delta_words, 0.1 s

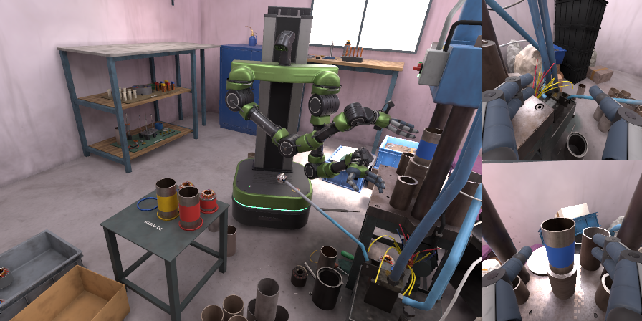R 705 362 1056, 88 19 -43, -43 -3 -90, 93, tips 0 -56 146, 12 55 147, -12 55 147. L 530 569 930, 6 14 -99, -100 0 -6, 86, tips 0 52 145, 12 -51 146, -12 -51 147. Base. Camera 1119, 2 45 89, 100 -4 0

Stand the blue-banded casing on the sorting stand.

R right 10 down 2 away 4 tipaway 1 ccw 1 tipright 2 open 1t500500500i500500500m500500500 L right 0 tipaway 0 open 1t500500500i500500500m500500500 B500500500
